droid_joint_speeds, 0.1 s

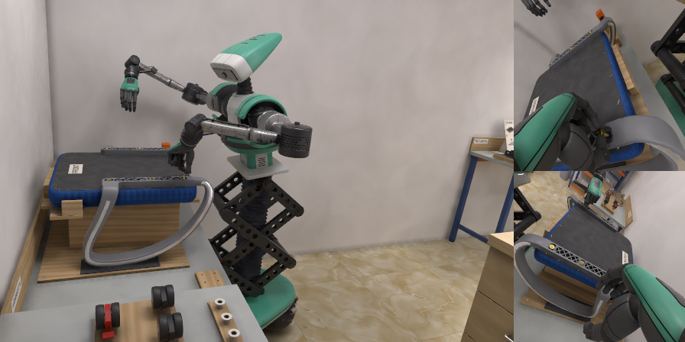R joints 90 73 -56 85 120 -99 -61, 470 -369 420, -1 0 -100, 16 99 0, 56, tips 15 12 124, 21 82 125, 4 82 125, -13 83 121, -28 84 110. L joints 77 93 -67 138 108 -60 -35, 340 207 287, 2 6 -100, -25 97 5, 3, tips 17 -32 106, 18 -57 107, 7 -43 71, -10 -41 63, -21 -39 57. Torso joints 204. Base. Camera 612 1533 739, -37 -88 -30, -93 35 10

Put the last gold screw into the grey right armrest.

[0.00, 0.00, 0.00, 0.00, 0.00, 0.00, 0.00, 0.42, 0.000, 0.000, 0.000, 0.000, 0.000, 0.000, 0.000, 0.000, 0.000, 0.000, 0.000, 0.000, 0.000, 0.000, 0.000, -0.02, -0.01, -0.02, 0.00, -0.02, 0.02, -0.01, 0.97, 0.000, 0.000, 0.000, 0.000, 0.000, 0.000, 0.000, 0.000, 0.000, 0.000, 0.000, 0.000, 0.000, 0.000, 0.000, 0.000, 0.000, 0.000, 0.00]
